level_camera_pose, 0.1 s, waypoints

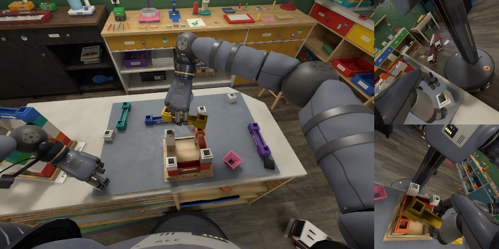R -9 412 338, 1 100 0, -27 1 -96, 22, tips 15 26 124, 24 63 126, 6 63 125, -10 43 56, -22 41 51. L -317 537 162, 0 100 0, -95 0 33, 51, tips 15 -14 125, 24 -80 125, 6 -80 126, -10 -41 66, -22 -39 59. Base. Head 4 53. Camera 607, 0 80 60, 100 0 0
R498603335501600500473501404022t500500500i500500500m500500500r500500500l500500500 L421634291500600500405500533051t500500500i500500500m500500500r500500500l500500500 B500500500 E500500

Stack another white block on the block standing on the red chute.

R498604335501600500435501424009t502524492i498487495m500490495r500499500 Ll501500498 E499500
